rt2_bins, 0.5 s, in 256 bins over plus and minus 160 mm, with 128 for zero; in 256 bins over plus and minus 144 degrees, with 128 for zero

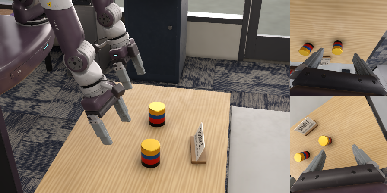R 449 -162 175, 35 2 -94, -25 -96 -12, 85. L 420 132 160, 34 -6 -94, 17 99 1, 94. Base. Camera 729 -942 807, -21 81 -54, 97 24 -2

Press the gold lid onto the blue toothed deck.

0 128 128 128 128 128 128 24 124 128 129 128 128 128 1 128 128 128
